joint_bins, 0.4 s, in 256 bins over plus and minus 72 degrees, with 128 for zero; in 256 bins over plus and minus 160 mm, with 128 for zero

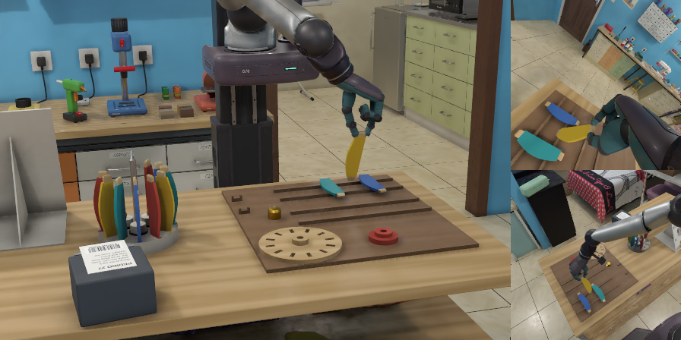R joints 32 62 55 90 -14 44 -78, 536 143 164, -3 0 -100, -1 100 0, 5, tips 15 32 124, 16 60 126, 6 44 71, -10 40 63, -22 39 57. Torso joints 830. Base. Camera 1966 -395 561, -93 20 -30, 21 98 -3

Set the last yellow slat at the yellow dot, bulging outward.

128 128 128 128 128 128 128 0 128 128 128 128 128 128 128 128 127 128 128 128 129 128 127 128 128 128 128
